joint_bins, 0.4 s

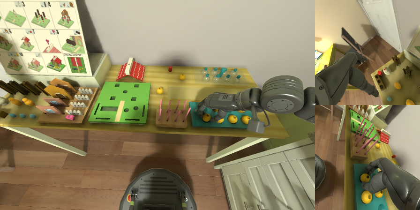R joints 104 75 -96 133 86 -51 4, 392 -192 833, 0 0 -100, 57 82 0, 25, tips 15 26 124, 24 65 126, 6 66 126, -10 41 61, -21 40 55. L joints 121 84 -91 74 51 -96 67, 417 723 957, 0 0 -100, -8 -100 0, 96, tips 15 12 123, 21 -106 124, 4 -106 125, -13 -107 122, -28 -104 102. Torso joints 168. Base. Camera 164 3 1236, 57 2 -82, 2 -100 0

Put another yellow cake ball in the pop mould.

127 128 128 128 127 129 129 78 127 123 129 128 132 128 128 131 128 128 128 128 128 128 128 128 128 128 128 128 128 128 255 128 128 128 128 128 128 128 128 128 128 128 128 128 128 128 128 128 128 128
